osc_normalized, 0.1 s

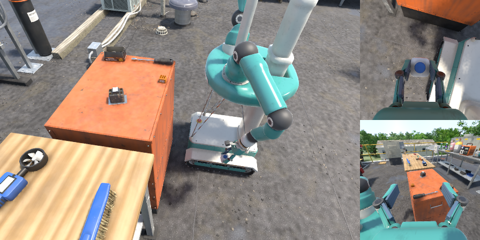R 403 -120 1173, 27 96 -7, 96 -27 2, 96. L 35 386 437, 48 11 -87, 22 -97 0, 43. Camera 254 1102 1496, 6 -67 -74, -99 -14 5

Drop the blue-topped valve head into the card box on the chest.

[0.000, 0.000, 0.000, 0.000, 0.000, 0.000, -1.00, 0.070, 0.041, 0.095, -0.019, 0.003, -0.011, 0.31]
